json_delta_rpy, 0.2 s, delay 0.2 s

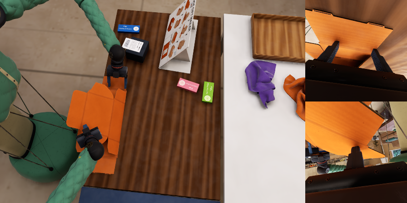R 497 -74 139, -45 68 -57, -83 -55 0, 0. L 594 240 18, 0 -50 -86, 100 -1 0, 84. Base. Camera 876 -509 1480, -4 42 -91, 99 11 0

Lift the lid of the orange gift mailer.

{"right": {"position": {"x": 3.0, "y": -0.4, "z": 2.9}}}
